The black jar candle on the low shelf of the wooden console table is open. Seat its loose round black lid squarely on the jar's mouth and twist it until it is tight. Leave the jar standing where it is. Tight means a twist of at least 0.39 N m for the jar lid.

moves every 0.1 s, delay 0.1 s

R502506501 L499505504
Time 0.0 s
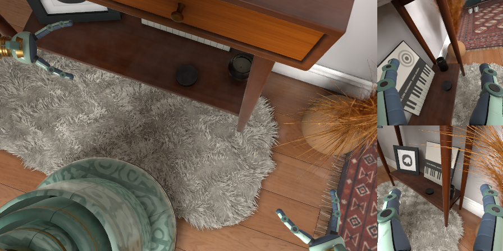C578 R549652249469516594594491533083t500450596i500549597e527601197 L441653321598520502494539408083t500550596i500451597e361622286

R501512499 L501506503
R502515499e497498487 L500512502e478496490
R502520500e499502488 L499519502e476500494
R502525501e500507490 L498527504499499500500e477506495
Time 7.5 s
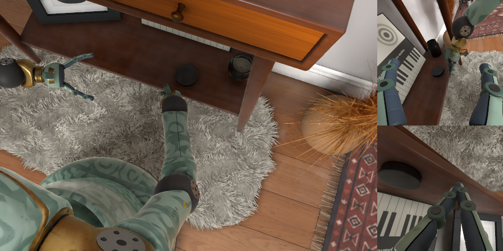C578 R484740327488584553408510463000t500516594i500521604e494672257 L441690320598519501493540409083t500550596i500451597e356652296

R517514501500517501500t500511490i500487499
R517516500499518501500t500511489i500493500
R516517500499518501500i500488499
R517519499499518500500t500509491i500493500
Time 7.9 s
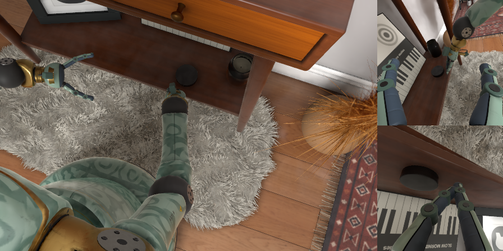C578 R490740329500582558401509487000t500514594i500520604e490673257 L441690320598519501493540409083t500550596i500451597e356652296

R516521498498517500500t500510490i500489499
R514524497497517501500t500509491i500494500
R513527496497517501500t500509490i500489499
R512531495496514501500t500510490i500493500
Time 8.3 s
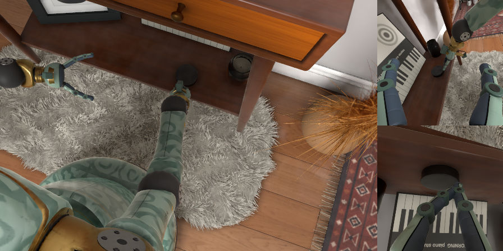C578 R496740331514579559401508513000t500513594i500520604e485673259 L441690320598519501493540409083t500550596i500451597e356652296

R509534494494508501500t500511488i500490499
R505535493t500508491i500491499
R502533491t500509491
Ri500493500
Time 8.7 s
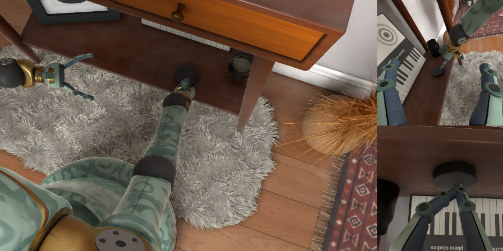C578 R500742333521578559404507526000t500514592i500520604e484670267 L441690320598519501493540409083t500550596i500451597e356652296

Rt500509492i500492500
Rt500508492i500492500
Ri500490499
hold
R500531491t500508492
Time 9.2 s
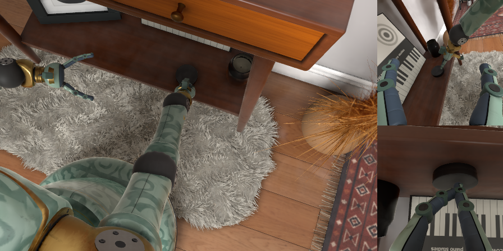C578 R500742333521578559404507525000t500513592i500520604e484669268 L441690320598519501493540409083t500550596i500451597e356652296

R501531493i500495500
R501531493494500501500t500509492
Rt500507493
R501530492t500508493i500497500
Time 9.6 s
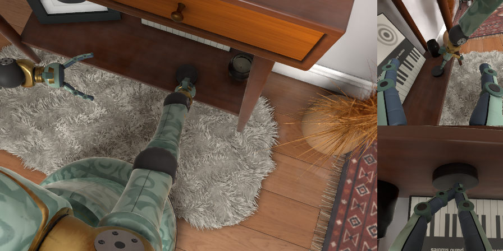C578 R500743333521578559403507525000t500513592i500521604e484668270 L441690320598519501493540409083t500550596i500451597e356652296

Rt500506495i500492499
Rt500507494
R500530492
R500531492i500494499
hold
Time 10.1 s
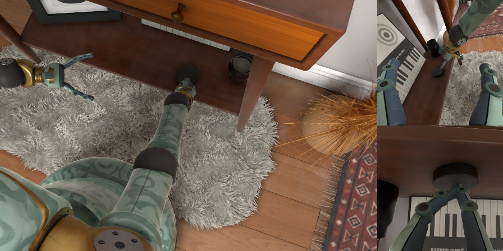C578 R500743334521578559403507525000t500514591i500519604e484668270 L441690320598519501493540409083t500550596i500451597e356652296

R501531492495500501500i500494499
R501531491t500505495i500493499
R502531491i500494499
R504530491494501500500i500491498
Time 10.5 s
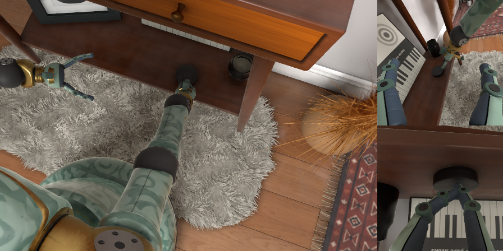C578 R500744333520578559403506525000t500515590i500520603e485668270 L441690320598519501493540409083t500550596i500451597e356652296

R506530490i500494499
R506531489
R506531487493501501500i500495500
R507531486
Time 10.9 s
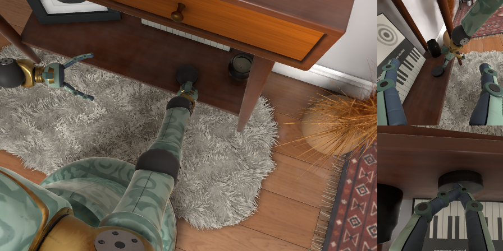C578 R502744331521578559403507525000t500515590i500519603e485668269 L441690320598519501493540409083t500550596i500451597e356652296

R507531487i500492499
R506525497
R503531487i500494500
hold
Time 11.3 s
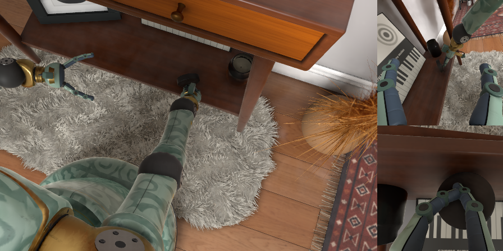C578 R504744330521578559403506525000t500515589i500520603e487669267 L442690321598519501493540409083t500550596i500451597e356652296

Ri500494500
hold
hold
R502531488i500492499
